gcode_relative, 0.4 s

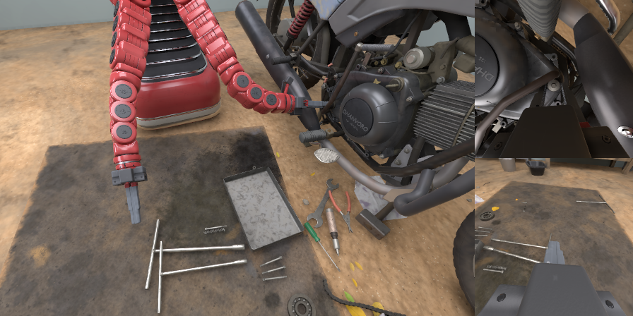R 800 -218 204, 84 -9 -53, -10 -99 0, 0. L 596 498 271, 14 98 -15, -73 0 -68, 32. Camera 1141 -82 794, -59 26 -77, 35 93 4

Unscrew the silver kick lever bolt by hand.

T1 G91 G1 X0.0 Y0.1 Z0.0 A0.0 B0.0 C0.0 S0.2
T2 G91 G1 X0.2 Y0.4 Z-0.3 A0.0 B0.0 C0.0 S0.0
